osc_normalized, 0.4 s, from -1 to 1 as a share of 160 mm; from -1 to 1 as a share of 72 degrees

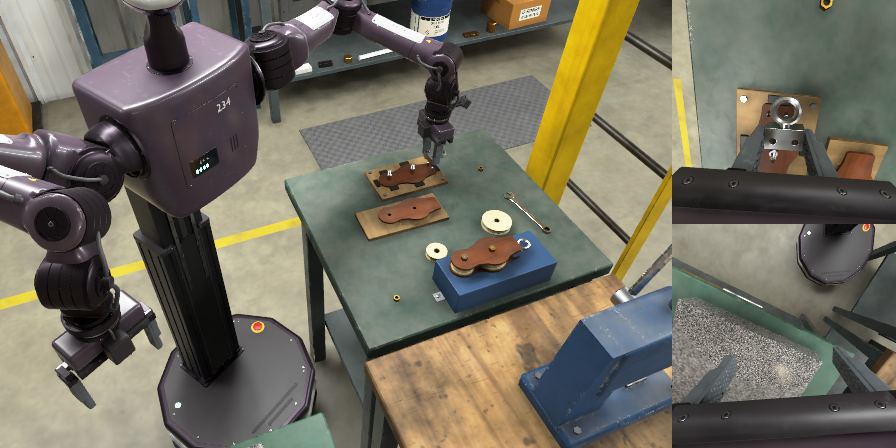R 331 -388 323, 0 0 -100, 0 100 0, 110. L 300 592 76, 0 -1 -100, 87 -49 1, 42. Base. Camera 834 -521 1058, -43 55 -72, 79 61 0

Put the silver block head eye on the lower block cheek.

[0.000, 0.000, 0.000, 0.000, 0.000, 0.000, -1.00, -0.022, 0.084, -0.089, 0.000, 0.006, -0.018, 0.42, 0.000, 0.000, 0.000]
